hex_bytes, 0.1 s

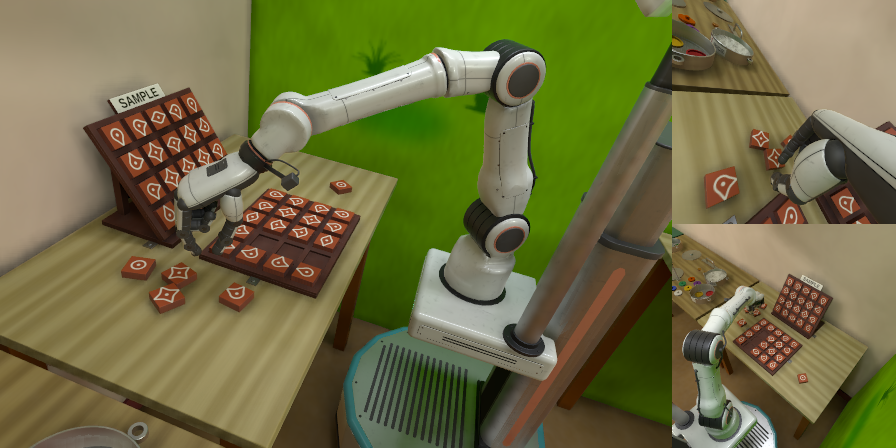R -180 519 660, -6 100 1, -95 -5 -30, 6, tips 22 46 176, 22 85 178, 9 62 105, -14 57 93, -30 55 84. Base. Camera 602, 8 55 83, 99 -14 0

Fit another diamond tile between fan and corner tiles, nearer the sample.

8258308067F78197BCED97FD7D38027FE833802800800800800800800800800800800800800
